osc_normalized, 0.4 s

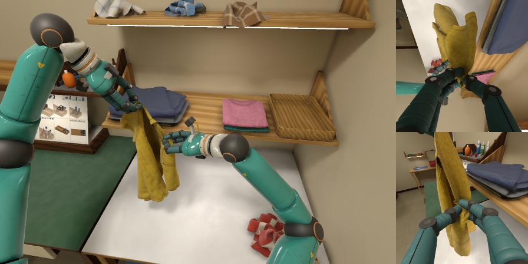R 522 -9 1195, 40 86 -32, 91 -42 -1, 0, tips 0 -7 145, 12 2 147, -12 9 145. L 520 73 1321, 33 -42 -84, 94 11 32, 0, tips 0 4 146, 12 -4 148, -12 -4 147. Base. Camera 47 -175 1601, 79 11 -60, 14 -99 -1

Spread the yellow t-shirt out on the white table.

[0.005, 0.030, -0.023, 0.000, 0.000, 0.000, 0.32, 0.000, -0.317, 0.102, 0.000, 0.305, 0.078, 0.000, 0.249, 0.066, 0.000, 0.000, 0.000, 0.000, 0.000, 0.000, 1.00, 0.000, 0.000, 0.000, 0.000, 0.000, 0.000, 0.000, 0.000, 0.000, 0.000, 0.000, 0.000]
